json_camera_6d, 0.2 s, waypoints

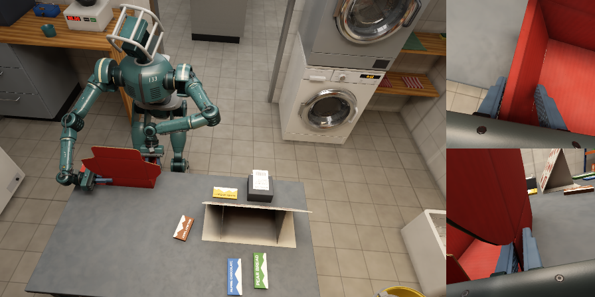R -551 148 1329, 99 2 11, 6 76 -65, 8. L -360 101 1405, -4 92 38, -100 -4 -2, 42. Base. Camera 1194, 4 -64 -76
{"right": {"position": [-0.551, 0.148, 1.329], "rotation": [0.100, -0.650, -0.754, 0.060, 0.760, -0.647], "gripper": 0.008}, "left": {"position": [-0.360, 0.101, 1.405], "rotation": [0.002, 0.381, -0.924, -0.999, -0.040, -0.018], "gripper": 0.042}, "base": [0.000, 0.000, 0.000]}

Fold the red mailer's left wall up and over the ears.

{"right": {"position": [-0.545, 0.148, 1.335], "rotation": [0.107, -0.645, -0.757, 0.086, 0.765, -0.639], "gripper": 0.004}, "left": {"position": [-0.358, 0.109, 1.403], "rotation": [0.003, 0.370, -0.929, -0.999, -0.040, -0.019], "gripper": 0.028}, "base": [0.000, 0.000, 0.000]}
